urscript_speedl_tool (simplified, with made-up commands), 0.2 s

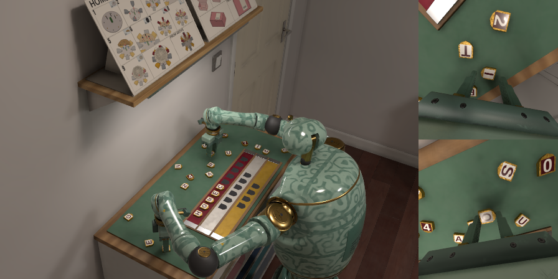R 53 1357 1681, 0 100 0, 59 0 81, 34. L -124 1361 1136, 0 100 -1, 15 -1 -99, 51. Base. Camera 1407, 2 61 80, 100 -3 0

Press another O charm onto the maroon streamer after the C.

right: speedl(in_tool([-0.155, -0.098, -0.034, 0.03, 0.00, 1.49]), a=5)
right: rq_move(255)
left: speedl(in_tool([0.000, 0.000, 0.000, 0.00, 0.00, 0.00]), a=5)
left: rq_move(138)
set_base([0.000, 0.000, 0.00])
